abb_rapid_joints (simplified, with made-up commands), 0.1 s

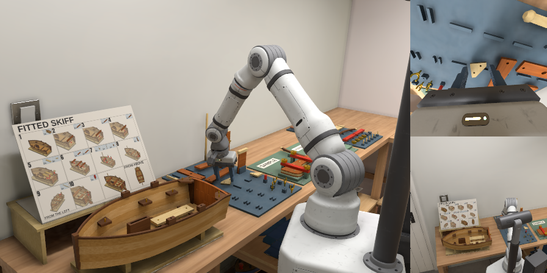R joints 33 43 104 -34 33 86, 487 -353 42, -10 -29 -95, 99 -1 -10, 51. Torso joints 528. Camera 46 1097 698, 33 -89 -30, -93 -36 4
MoveAbsJ [32.5,43.1,104.1,-33.8,33.1,85.6], v10, fine, tool0;
g_MoveTo 50.5;
Set_torso [528.1];

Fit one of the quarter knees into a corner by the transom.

MoveAbsJ [32.5,43.6,104.3,-35.3,32.3,87.2], v60, fine, tool0;
